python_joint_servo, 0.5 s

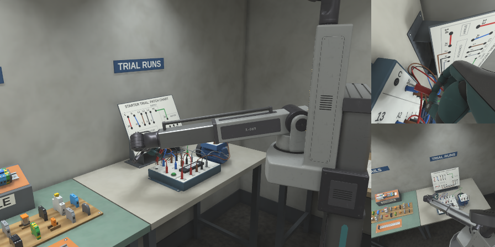R joints -25 82 222 -60 -104 46, 678 101 117, -48 -62 -62, 76 -65 7, 0, tips 18 41 103, 20 52 103, 7 33 70, -8 29 64, -17 31 57. Torso joints 704. Base. Camera -53 1344 667, 41 -87 -26, -91 -42 -1
arm.servo_j([-0.429, 1.431, 0.222, -1.038, -1.807, 0.794])
arm.gripper.move(0.000)
arm.move_thumb(0.018, 0.041, 0.103)
arm.move_index(0.020, 0.052, 0.103)
arm.move_middle(0.007, 0.033, 0.070)
arm.move_ring(-0.008, 0.029, 0.064)
arm.move_little(-0.017, 0.031, 0.057)
torso.move(0.704)
base.move(0.000, 0.000, 0.000)

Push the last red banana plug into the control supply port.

arm.servo_j([-0.422, 1.406, 0.225, -1.054, -1.810, 0.798])
arm.move_thumb(0.018, 0.043, 0.102)
arm.move_index(0.021, 0.048, 0.100)
arm.move_middle(0.007, 0.033, 0.074)
arm.move_ring(-0.009, 0.029, 0.066)
arm.move_little(-0.016, 0.031, 0.060)
